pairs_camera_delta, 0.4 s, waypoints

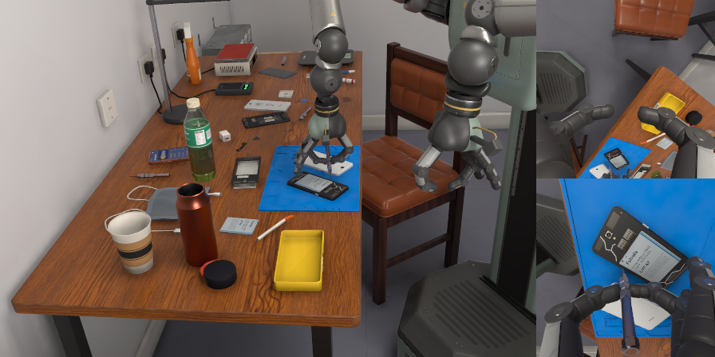R 154 -39 1476, 8 83 55, -100 4 9, 5, tips 0 -13 129, 23 81 144, 0 10 131, -23 81 144. L 310 21 1030, -9 90 42, -92 9 -38, 26, tips 0 23 129, 23 -102 129, 0 -21 131, -23 -102 129. Base. Camera 770, -8 -87 -49

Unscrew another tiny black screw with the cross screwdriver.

R: position x=-1 y=-6 z=-3 rotation rx=-0.2 ry=+1.9 rz=+0.7 grip=-5 thumb thumb_x=+0 thumb_y=+21 thumb_z=-17 index index_x=+0 index_y=+1 index_z=+0 middle middle_x=+0 middle_y=-34 middle_z=-32 ring ring_x=+0 ring_y=+1 ring_z=+0 | L: position x=+0 y=+0 z=+0 grip=+1 thumb thumb_x=+0 thumb_y=+1 thumb_z=+0 index index_x=+0 index_y=+0 index_z=+0 middle middle_x=+0 middle_y=+0 middle_z=+0 | base forward=+0 left=+0 turn_left=+0.0
